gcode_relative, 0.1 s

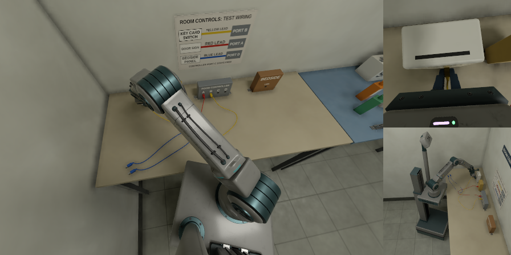R 508 530 874, 40 15 -90, 35 -94 0, 13. Base. Head 11 60. Camera -11 163 1566, 49 10 -87, 19 -98 0

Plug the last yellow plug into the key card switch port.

G91 G1 X1.1 Y0.1 Z0.0 A0.0 B-0.1 C0.2 S6.9
